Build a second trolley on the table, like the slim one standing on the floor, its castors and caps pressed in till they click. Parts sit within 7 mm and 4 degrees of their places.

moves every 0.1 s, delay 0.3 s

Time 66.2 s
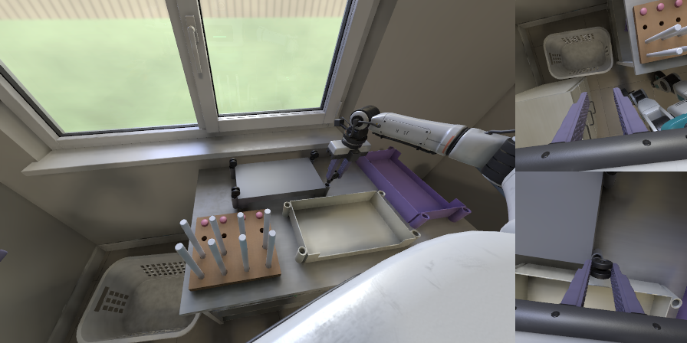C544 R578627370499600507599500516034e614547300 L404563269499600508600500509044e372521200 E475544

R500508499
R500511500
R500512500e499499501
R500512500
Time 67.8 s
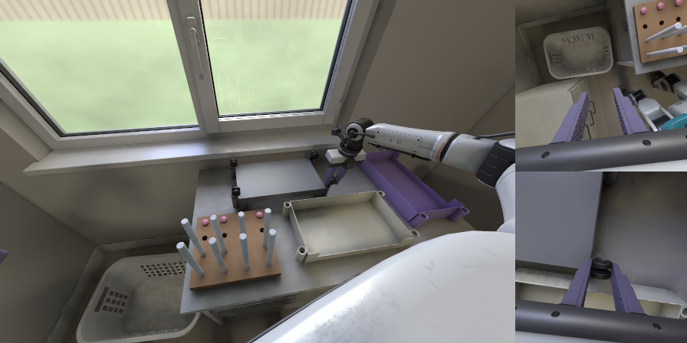C544 R579635371499600509599500516034e613549302 L404564269499600509600500509044e372521202 E475544

R500501499
hold
hold
R500497500
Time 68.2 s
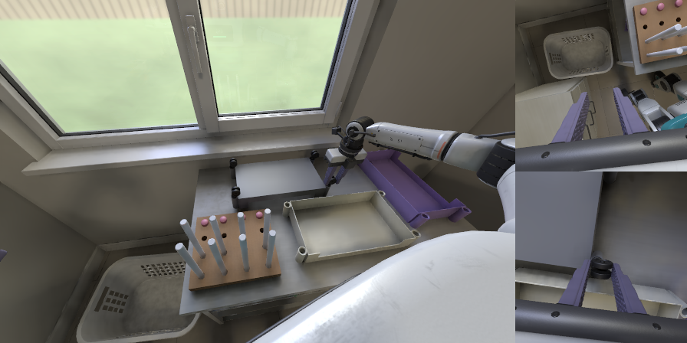C544 R578635370499600507599500516048e613549301 L404563269499600508600500509044e372521201 E475544

R500485500
R500473500500501500500
R500470500500504500500
R500474500500509501492
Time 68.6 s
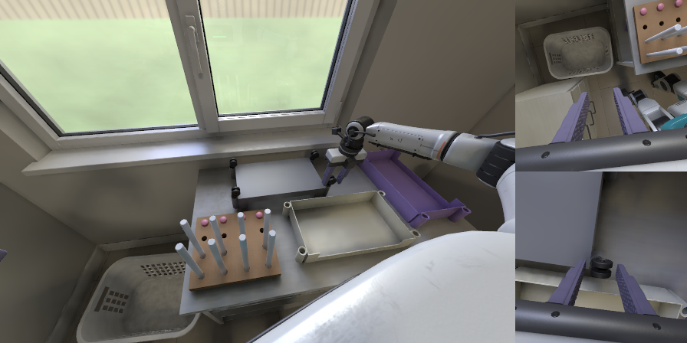C544 R579634370499600507599500516054e613549301 L404563269499600508600500509044e372521200 E475544

R499483501499521502500
R498491501498533502500
R498495501497540502500
R498497501497542501500
